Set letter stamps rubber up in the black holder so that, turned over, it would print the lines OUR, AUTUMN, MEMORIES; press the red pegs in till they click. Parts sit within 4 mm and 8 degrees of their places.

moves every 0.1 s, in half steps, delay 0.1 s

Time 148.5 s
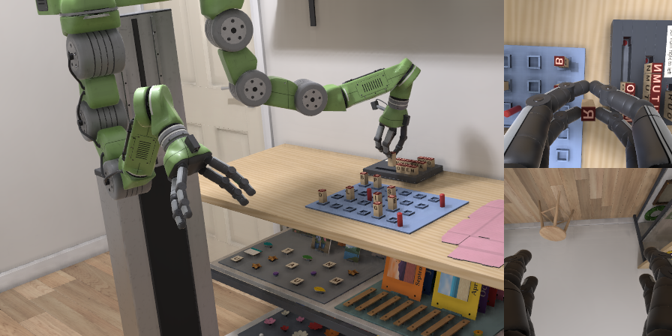C516 R468600564544571445578500562126t518426647i518574647m482574647r482426647e410605649 L590641780479596521575501567000t518508646i518495646m482486646r482516647e530585744

L516500597
L510506565502500498500
L506514536
L501528514
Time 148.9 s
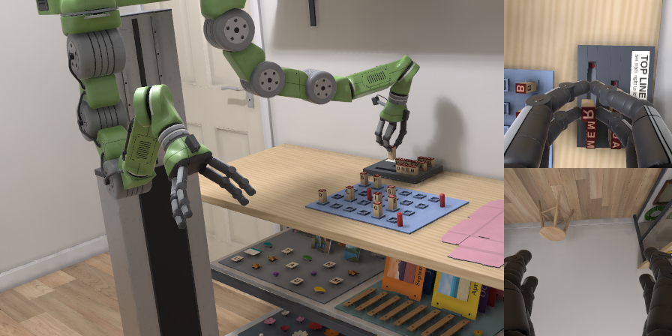C516 R468599564544571445578500562126t518426647i518574647m482574647r482426647e410605649 L593643795479596521574501567000t518508646i518495646m482486646r482516647e535581752

L498538504
L498534500
L500522498
L498510500
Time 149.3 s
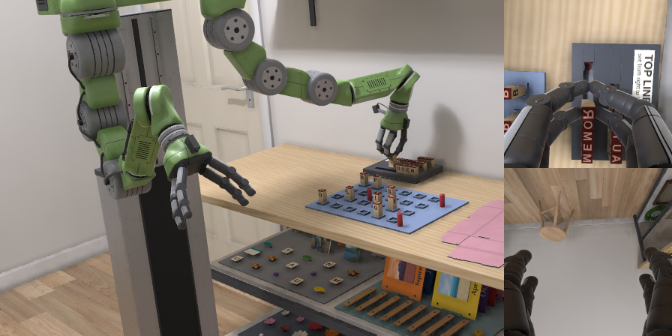C516 R468600564544571445579500562126t518426647i518574647m482574647r482426647e410605649 L594650796480595522574501567000t518508646i518495646m482486646r482516647e536583752

L498502500
hold
hold
L498500496500498494500
L500504494499498490500
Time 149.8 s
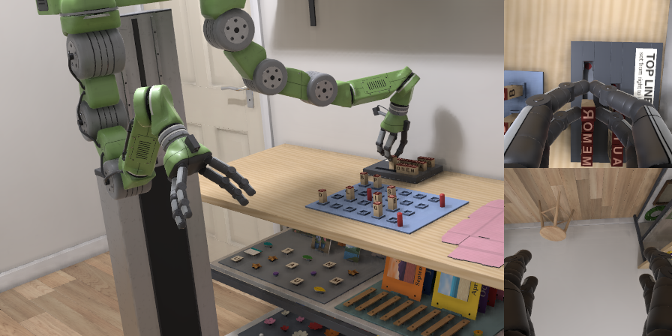C516 R468600564544571445579500562126t518426647i518574647m482574647r482426647e410605649 L594651796480596522575500567000t518508646i518495646m482486646r482516647e535583752

L498512494
L498514496
L500516496
L502516496
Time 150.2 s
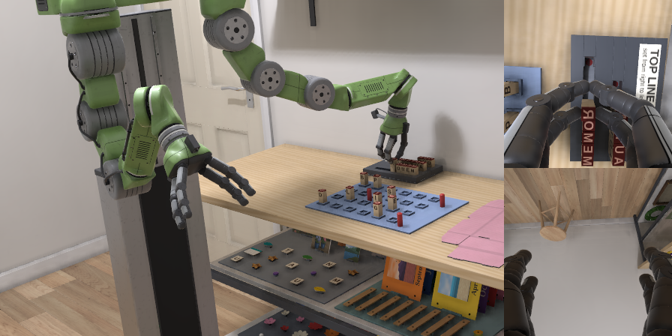C516 R468600564544571445579500562126t518426647i518574647m482574647r482426647e410605649 L594653794484596521574497567000t518508646i518495646m482486646r482516647e534586751

L502512496
L500506498
L496502500
hold
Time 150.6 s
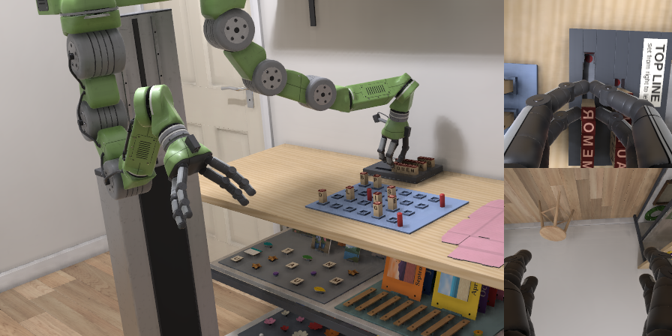C516 R468600564544571445579500562126t518426647i518574647m482574647r482426647e410605649 L595656794484596521574498567000t518508646i518495646m482486646r482516647e534586751

hold
hold
L498496500t500499500i500501499m500504499r500495499
Lt500505500i500494500m500500499r500500499
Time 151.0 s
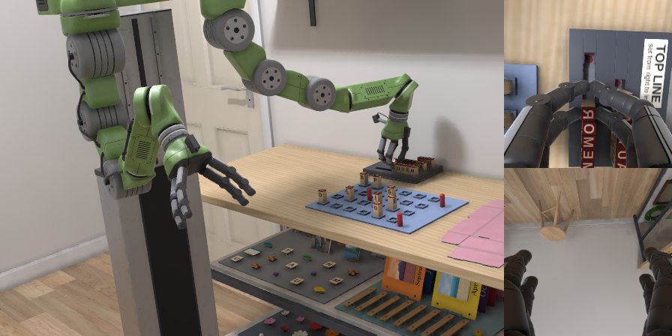C516 R468600564544571445579500562126t518426647i518574647m482574647r482426647e410605649 L595656794484596521574497567000t518508646i518495646m482486646r482516647e534586751

L498494500t500512501i500486501m500494500r500504500
L498490498t500513501i500484501m500493500r500506500
L496476494t500509500m500493500
L491462489m500497500
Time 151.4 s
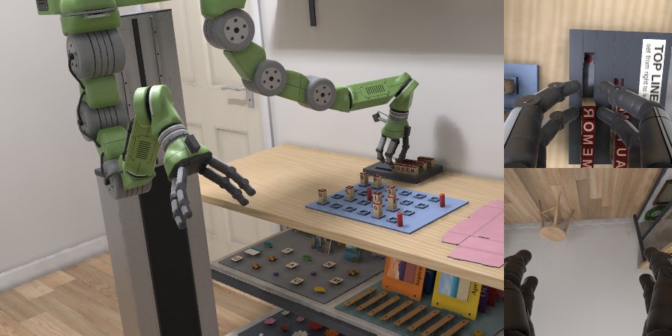C516 R468600564544571445579500562126t518426647i518574647m482574647r482426647e410605649 L595654793484596521574497567025t518521647i518480647m482479646r482521647e534586751

L484460467i500498500
L476468441
L467482416500502502500
L459494398500502504500
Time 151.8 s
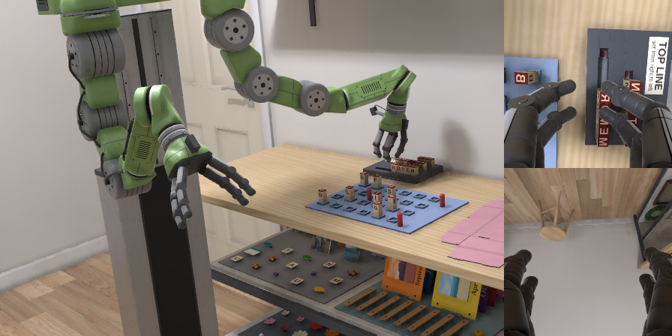C516 R468600564543571444579500562126t518426647i518574647m482574647r482426647e410605649 L590647782485596522574497567028t518522646i518478647m482478646r482522647e527590744

L457500390
L457500389498500504500
L457500389498500504500
L455502389
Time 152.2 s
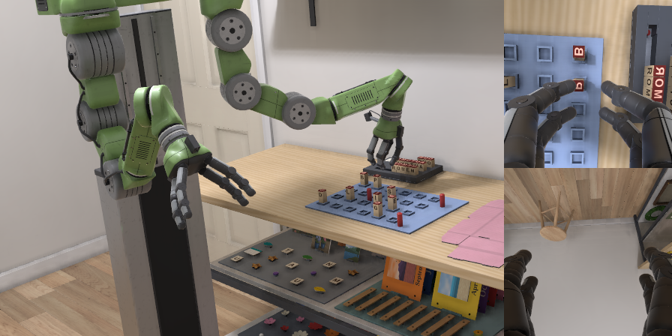C516 R468600564543571445579500562126t518426647i518574647m482574647r482426647e410605649 L581647759483596522575498566028t518522646i518478647m482478646r482522647e516595733

L455502389498500504500
L457500390498502504500
L462504400
L466512414498500504500
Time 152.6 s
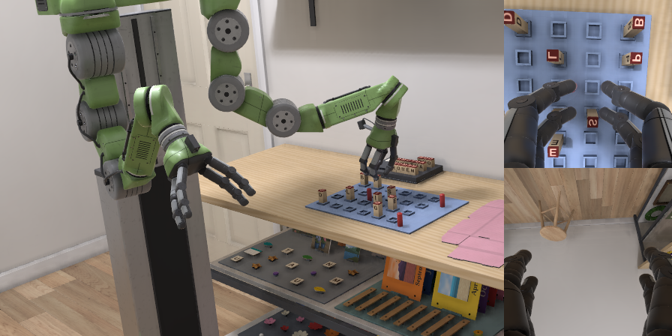C516 R468600564543571445579500562126t518426647i518574647m482574647r482426647e410605649 L572648737483596523576498565028t518522646i518478647m482478646r482522647e507597726

L476520441e487500485
L484524465e491502491
L491518485e496504496
Le500502498
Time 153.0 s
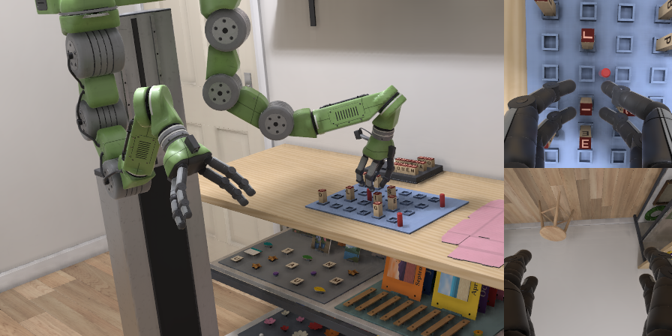C516 R468600564544571445579500562126t518426647i518574647m482574647r482426647e410605650 L568652728481596522576500565028t518522646i518478647m482478646r482522647e504598724

hold
hold
L498508500t500498500i500504500m500502500r500497500
L498518500t500496500i500506500m500504500r500494500
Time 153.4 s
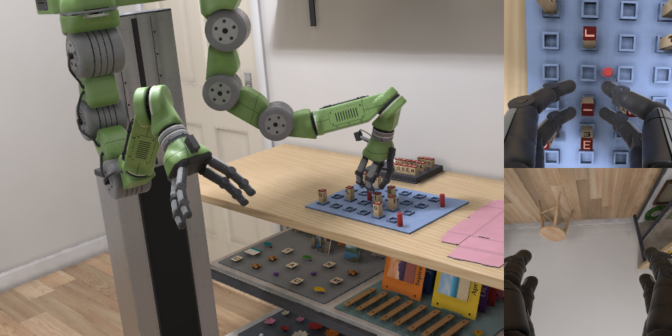C516 R468600564544571445579500562126t518426647i518574647m482574647r482426647e410605650 L568653728481596522575500566027t518522646i518479647m482478646r482522647e504598724

L500522500
L500516500t500496500i500506499m500504500r500494499
L498508502500502500500t500496500i500506499m500504500r500494499
L496502500t500496500i500505500m500504500r500495500
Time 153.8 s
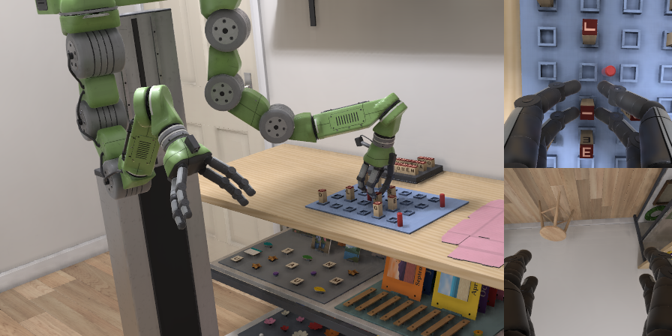C516 R468600564544571445579500562126t518426647i518574647m482574647r482426647e410605649 L569656728481596522576500565015t518516646i518486646m482483646r482515646e504599724

L496500500t500496500i500504500m500499500r500501500
Lt500496500i500504500m500499500r500501500
Lt500496500i500505500
Lt500496500i500505500
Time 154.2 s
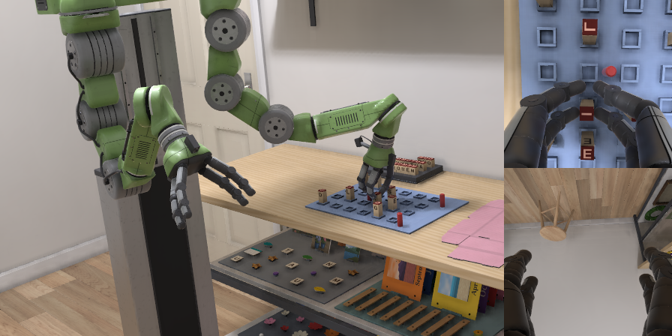C516 R468600564544571445579500562126t518426647i518574647m482574647r482426647e410605649 L568657727481596522576500565005t518511646i518491646m482482647r482516647e504600724

Lt500496500i500505500
Lt500496500
Lt500496500
Lt500499499i500503498m500503499r500497499
L498494500t500497498i500507497m500507498r500493498
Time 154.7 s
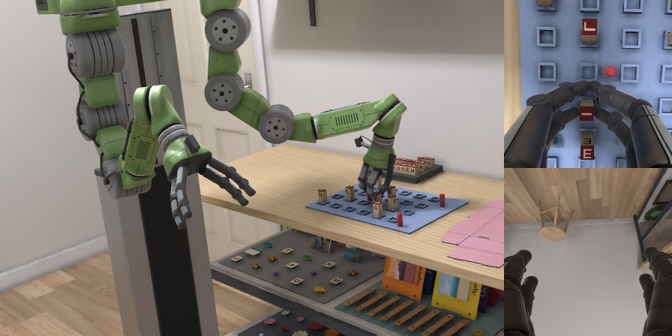C516 R468600564544571445579500562126t518426647i518574647m482574647r482426647e410605649 L568657727481596522576500565000t518507647i518494647m482482647r482516647e504600724

L498488500t500497500i500502500m500505500r500495500
L498466500t500497499i500504498m500503499r500497499
L498446504t500496498i500505497m500504498r500496498
L501436514t500497498i500506497
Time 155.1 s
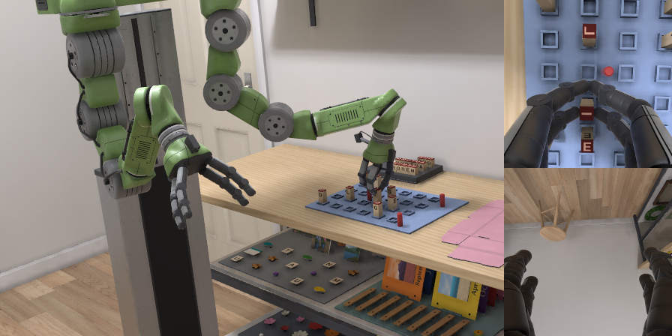C516 R468600564544571445579500562126t518426647i518574647m482574647r482426647e410605649 L569650728481596522576500565000t518507647i518495647m482483647r482514647e504596724

L506440530
L516458557500498500500
L521478581
L528492598
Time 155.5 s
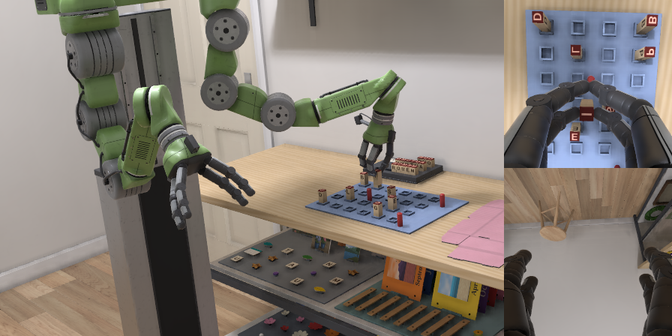C516 R467600564544571445579500562126t518426647i518574647m482574647r482426647e410605650 L571641736481596522575500566000t518507646i518495646m482483646r482514646e506592725

L531498608
L531498612502498500500i500505498
L529498614
L529498614t500498499
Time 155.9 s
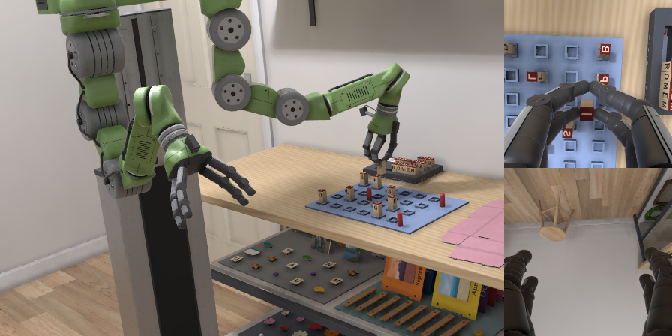C516 R468600564544571445578500562126t518426647i518574647m482574647r482426647e410605649 L579641762480596521575501567000t518507646i518495646m482483646r482514646e516589735

L531498614
L531498612i500504498
L529498610502500498500i500504498
L526498599
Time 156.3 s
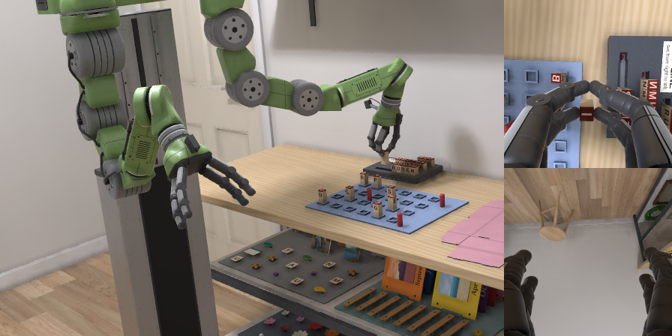C516 R468600564544571445578500562126t518426647i518574647m482574647r482426647e410605649 L586641786479596521575502567000t518508646i518495646m482483646r482514646e527585746

L523500583
L514506555
L506514532
L503530512
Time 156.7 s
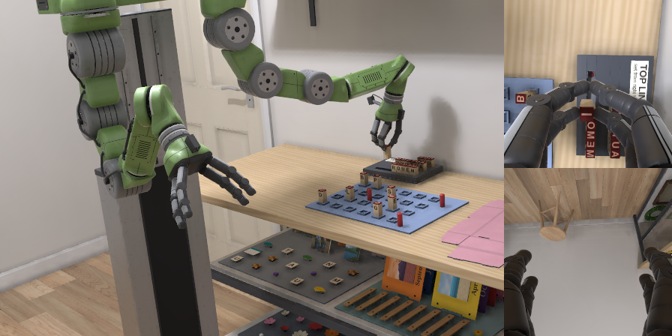C516 R468600564544571445578500562126t518426647i518574647m482574647r482426647e410605649 L590643799479596521574501567000t518508646i518495646m482483646r482514646e533581753

L500540502
L498534498
L498520500
L498510500500498498500
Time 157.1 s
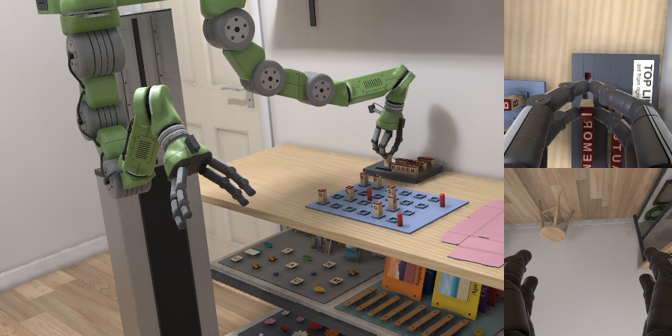C516 R468600564544571445579500562126t518426647i518574647m482574647r482426647e410605649 L591650799480596522575500567000t518508646i518495646m482483646r482514646e533583753

hold
hold
hold
Re504508494 L500502498498502498500e500512500
L504506496496502496500
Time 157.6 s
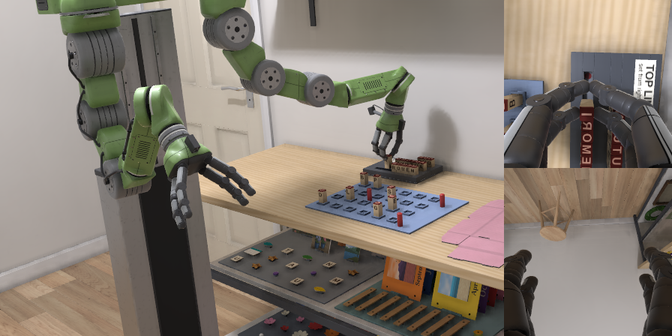C516 R468600564544571445579500562126t518426647i518574647m482574647r482426647e410605649 L591651799480596521574500567000t518508646i518495646m482483646r482514646e533584753

L504512496
L502514498
L500518496
L502514498
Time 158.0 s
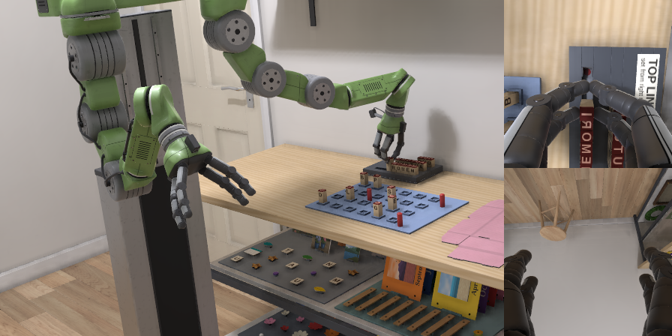C516 R468600564544571445579500562126t518426647i518574647m482574647r482426647e410606649 L592654798482596520575501567000t518508646i518495646m482483646r482514646e534585753

L500510498
L498506498
hold
L496500500t500498499
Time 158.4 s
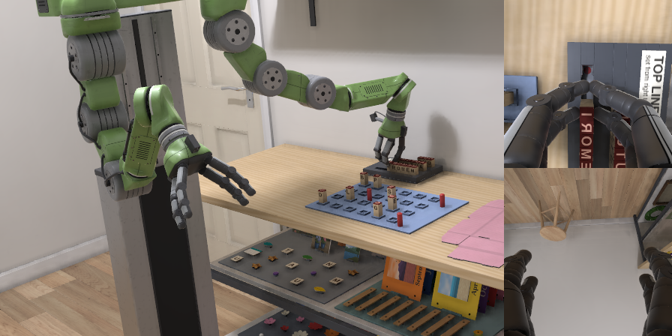C516 R468600564544571445579500562126t518426647i518574647m482574647r482426647e410606649 L592656798482596520575500567000t518508646i518495646m482483646r482514646e534586753

hold
hold
L498498500
Lt500498499i500503499
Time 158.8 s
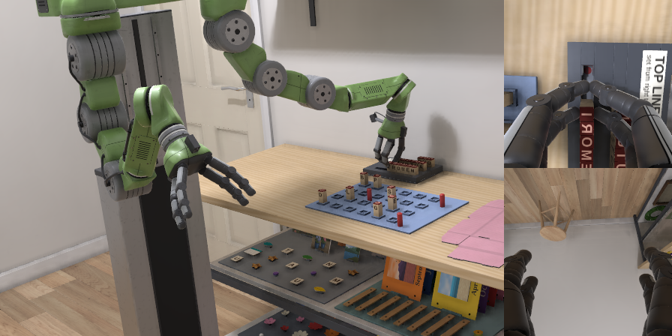C516 R468600564544571445579500562126t518426647i518574647m482574647r482426647e410606649 L592657798482596520575500567000t518508646i518495646m482483646r482514646e534586753

L498496500t500503499i500498499m500502499r500499499
Lt500510500i500488500m500498500r500504500
L498494500t500514500i500483500m500495500r500507500
L496490498t500512500i500485501r500507500
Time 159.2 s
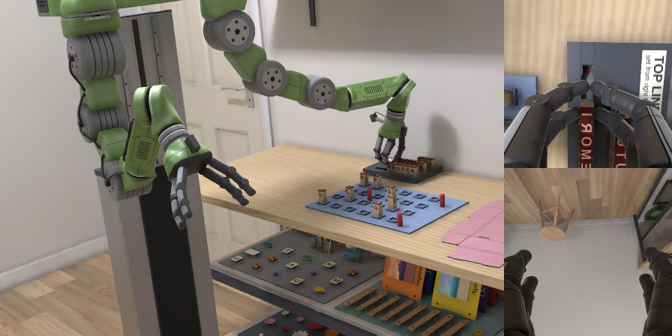C516 R468600564544571445579500562126t518426647i518574647m482574647r482426647e410606649 L592656798482596520575500567004t518512646i518492646m482483646r482516646e534586753

L496476494500504500500m500496501
L495464486500508500500t500502500
L494460462500524500500
L490468433500540500500t500499501
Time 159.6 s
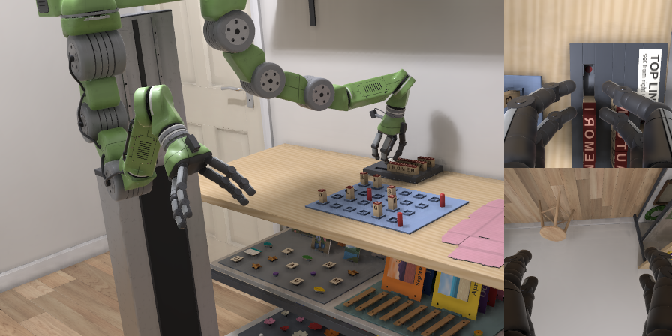C516 R468600564544571445579500562126t518426647i518574647m482574647r482426647e410606649 L592651795483596521578500563030t518523646i518478647m482478647r482522646e531587750

L484482401500556500500i500501500
L482492379500564502500
L482498371502568502500
L482500369500570502500
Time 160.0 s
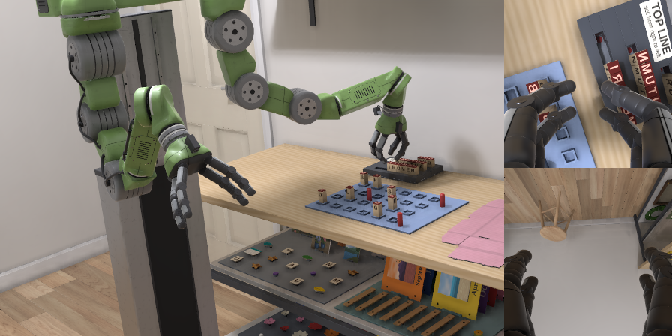C516 R468600564543571445579500562126t518426647i518574647m482574647r482426647e410606649 L589647774493596527597499526029t518522647i518478646m482478647r482522646e517595736

L482502369500570502500
L484502367500570502500
L481500365500570500500
L482500367500570500500
